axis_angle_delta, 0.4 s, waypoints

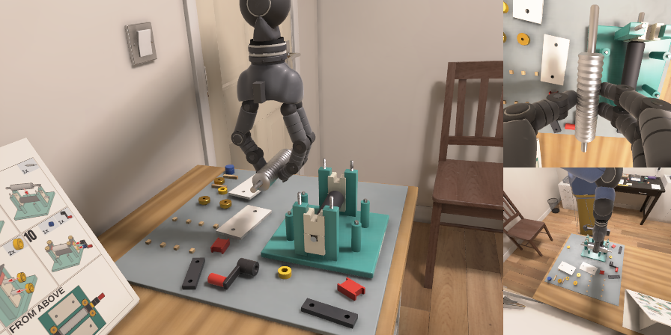R 786 -48 156, 1 0 -100, -92 38 -1, 25, tips 0 -23 176, 15 24 178, -15 24 178. Camera 778 612 429, 7 -92 -38, -100 -4 -8

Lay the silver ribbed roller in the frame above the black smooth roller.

position: -8.3 1.1 0.0; rotation: 0.12 0.99 0.03 0.8; gripper: 1.1; thumb: 0.0 2.7 -1.3; index: 0.0 -2.5 -1.0; middle: 0.0 -2.3 -0.9
